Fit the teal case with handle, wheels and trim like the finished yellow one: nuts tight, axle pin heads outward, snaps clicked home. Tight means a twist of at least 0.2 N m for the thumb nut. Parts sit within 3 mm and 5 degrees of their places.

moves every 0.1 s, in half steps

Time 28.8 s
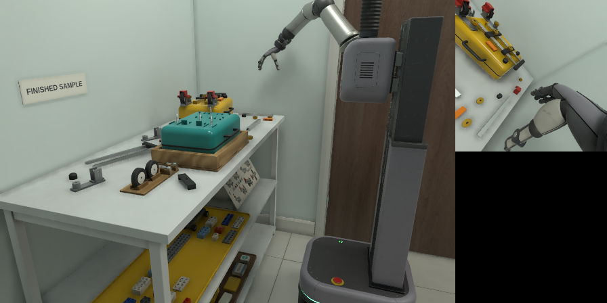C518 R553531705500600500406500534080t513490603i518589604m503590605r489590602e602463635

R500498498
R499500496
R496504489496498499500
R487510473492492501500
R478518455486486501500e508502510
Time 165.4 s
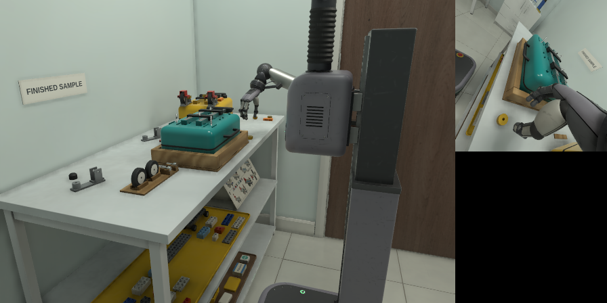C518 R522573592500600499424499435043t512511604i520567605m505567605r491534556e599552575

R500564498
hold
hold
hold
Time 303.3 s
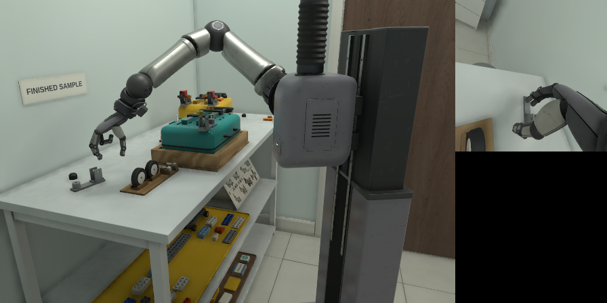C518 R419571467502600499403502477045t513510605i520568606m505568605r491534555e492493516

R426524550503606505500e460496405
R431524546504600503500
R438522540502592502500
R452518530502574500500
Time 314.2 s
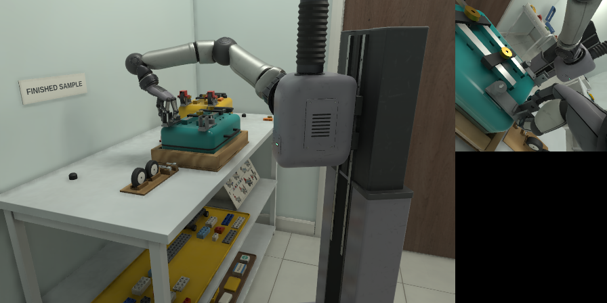C518 R450558521500600500593500463021t513521605i519554606m505555605r491536547e499505535

R502500498
hold
R500502498502500500500
R500502498504500499500
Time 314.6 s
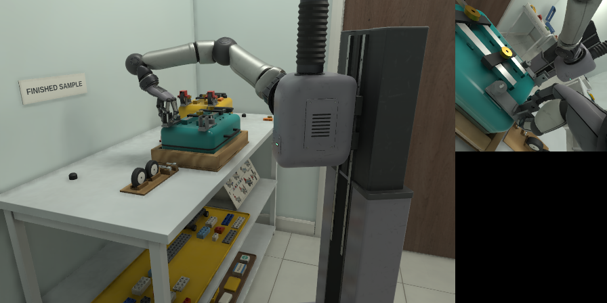C518 R450558521500600500593500463021t513521605i519554606m505555605r491536547e499505535

R501502496
R501502496504500499500
hold
R502500498
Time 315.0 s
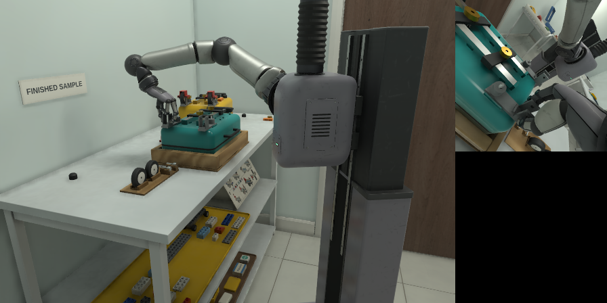C518 R450559521501600503593500463021t513521605i519554606m505555605r491536547e499505535

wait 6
Rt502519494i499488496m500493497
hold
hold
Rt501510498i499494498m500497499
Rt500501500i499500500m499500500
Rt500499500i500502500m500501500
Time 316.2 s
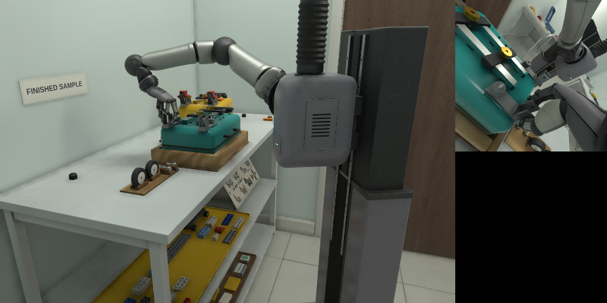C518 R450559521501600503593500463022t513520605i519554606m505555605r491536547e499505535

Rt500498500i500503500m500503500
Rt500497500i500504500m500504500
Rt500493500i500510500m500508500r500499502
Rt500495500r500499504
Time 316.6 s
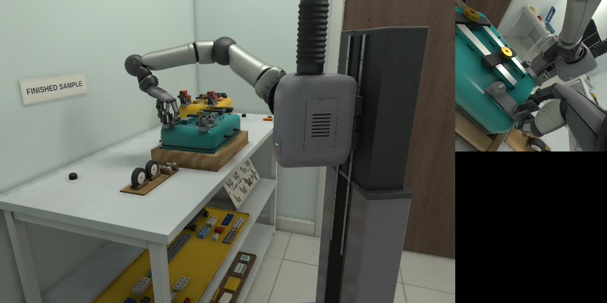C518 R450559521501600503593500463032t513516605i519560606m505560605r491536548e499505535

Rt500498500i500505499r500499504
Rr500499505
Rr500499504
R500490498i501500500r500499503
